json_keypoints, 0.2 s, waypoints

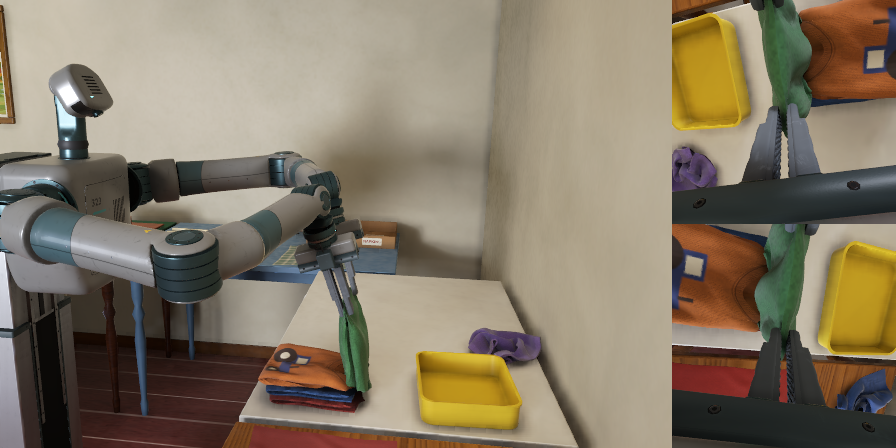R 699 -61 1014, 29 16 -94, 96 0 30, 7. L 699 63 1013, 29 -16 -94, -95 -1 -30, 8. Base. Camera 797 -1230 1472, -10 97 -22, 99 11 2
{"right": {"points": [664.0, -80.0, 1126.7, 686.0, -61.3, 1009.5, 712.1, -61.3, 1017.6]}, "left": {"points": [664.1, 81.6, 1125.7, 686.2, 62.6, 1008.5, 712.5, 62.9, 1016.6]}, "base": [0.0, 0.0, 0.000]}

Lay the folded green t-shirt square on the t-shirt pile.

{"right": {"points": [615.6, -80.6, 1105.0, 649.1, -61.2, 990.8, 671.9, -61.3, 1000.1]}, "left": {"points": [616.1, 81.1, 1105.3, 649.3, 62.1, 990.9, 672.1, 62.2, 1000.1]}, "base": [0.0, 0.1, 0.000]}
